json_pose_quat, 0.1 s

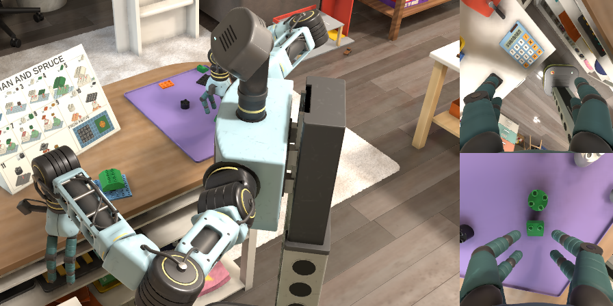R 196 -544 53, 0 0 -100, -90 45 0, 46, tips 18 -31 131, 19 31 131, -19 31 131, -19 -31 131. L 369 323 287, 0 0 -100, 0 -100 0, 112, tips 19 66 131, 19 -66 131, -19 -66 131, -19 66 131. Base. Camera -25 1112 1231, 8 -77 -63, -99 -13 3
{"right": {"position": [0.196, -0.544, 0.053], "rotation": [0.002, -0.526, 0.850, 0.002], "gripper": 0.046, "thumb": [0.018, -0.031, 0.131], "index": [0.019, 0.031, 0.131], "middle": [-0.019, 0.031, 0.131], "ring": [-0.019, -0.031, 0.131]}, "left": {"position": [0.369, 0.323, 0.287], "rotation": [0.000, 1.000, 0.000, -0.001], "gripper": 0.112, "thumb": [0.019, 0.066, 0.131], "index": [0.019, -0.066, 0.131], "middle": [-0.019, -0.066, 0.131], "ring": [-0.019, 0.066, 0.131]}, "base": [0.000, 0.000, 0.000]}

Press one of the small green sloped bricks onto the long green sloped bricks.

{"right": {"position": [0.196, -0.544, 0.050], "rotation": [0.001, -0.526, 0.850, 0.000], "thumb": [0.019, -0.031, 0.130], "index": [0.019, 0.032, 0.132], "ring": [-0.019, -0.032, 0.131]}}
